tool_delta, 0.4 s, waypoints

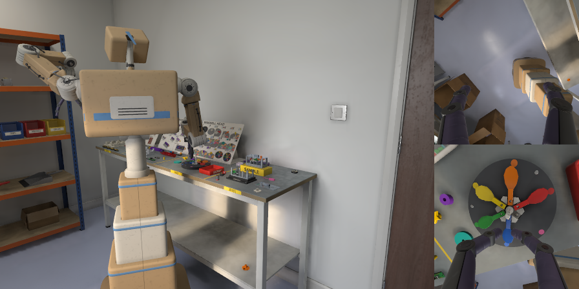R -180 431 1830, 0 99 10, 31 10 -95, 15, tips 0 -16 145, 0 15 146. L -844 122 1623, 0 100 0, 96 0 27, 126, tips 0 75 146, 0 -74 147. Base. Camera 501, 0 19 98, 100 1 0

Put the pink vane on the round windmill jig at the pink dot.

R540528455513509476504t500498501i500502501 L500500500 B500500500
